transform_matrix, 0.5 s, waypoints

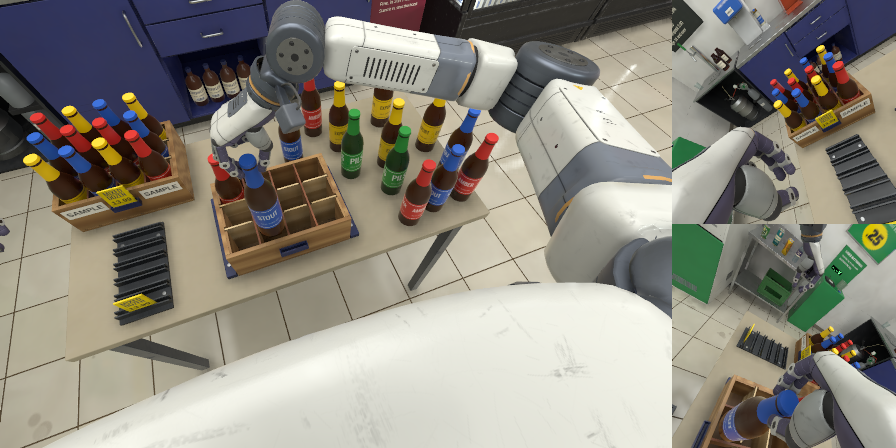R 490 -5 328, 0 0 -100, 21 98 0, 20, tips 16 28 124, 24 63 125, 6 63 125, -10 43 56, -22 42 51. L 501 399 313, 0 0 -100, -98 -18 0, 13, tips 15 -33 125, 24 -61 126, 7 -61 126, -10 -40 66, -21 -39 59. Base. Head -20 61. Camera 113 -23 745, 46 -17 -87, -35 -94 0
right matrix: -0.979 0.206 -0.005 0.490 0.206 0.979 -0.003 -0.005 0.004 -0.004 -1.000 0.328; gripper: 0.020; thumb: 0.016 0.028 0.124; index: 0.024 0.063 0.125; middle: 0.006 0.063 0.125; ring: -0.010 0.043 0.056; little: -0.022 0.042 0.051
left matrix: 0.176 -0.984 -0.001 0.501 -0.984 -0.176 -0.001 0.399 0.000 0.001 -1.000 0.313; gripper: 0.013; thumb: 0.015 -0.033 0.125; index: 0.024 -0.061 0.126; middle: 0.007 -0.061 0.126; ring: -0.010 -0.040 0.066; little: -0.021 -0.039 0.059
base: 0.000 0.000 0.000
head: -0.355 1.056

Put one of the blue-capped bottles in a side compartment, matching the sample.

right matrix: -0.977 0.215 -0.003 0.491 0.215 0.977 0.005 -0.005 0.004 0.005 -1.000 0.273; gripper: 0.006; thumb: 0.019 0.055 0.114; index: 0.022 0.049 0.120; middle: 0.005 0.050 0.119
left thumb: 0.015 -0.034 0.125; index: 0.023 -0.060 0.126; middle: 0.007 -0.061 0.125
